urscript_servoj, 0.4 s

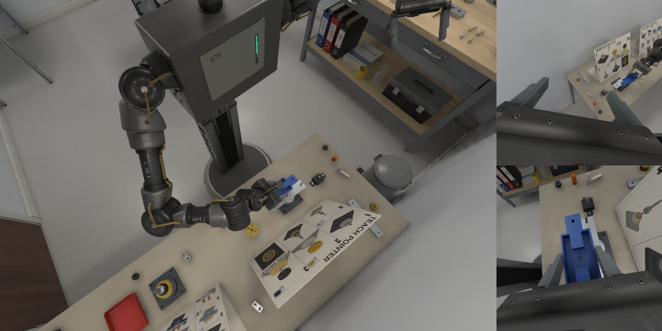R joints 37 32 -54 108 -65 -18 -131, 424 -63 955, 4 66 -75, 100 -6 0, 59. L joints -35 79 77 125 -70 23 -101, 420 448 1351, 67 -52 -53, -70 -69 -20, 110. Torso joints 901. Base. Camera 579 -297 1837, -33 22 -92, 64 77 -4
servoj([0.6375, 0.5629, -0.9461, 1.8772, -1.1336, -0.3218, -2.2876]) # right
rq_move(119) # right
servoj([-0.6027, 1.3736, 1.3403, 2.1866, -1.2205, 0.3930, -1.7574]) # left
rq_move(0) # left
set_torso([0.901])
set_base([0.000, 0.000, 0.0000])

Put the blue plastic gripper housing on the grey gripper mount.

servoj([0.6916, 0.4739, -0.9662, 1.7391, -1.1242, -0.3117, -2.3313]) # right
rq_move(142) # right
set_base([0.000, 0.000, -0.0006])
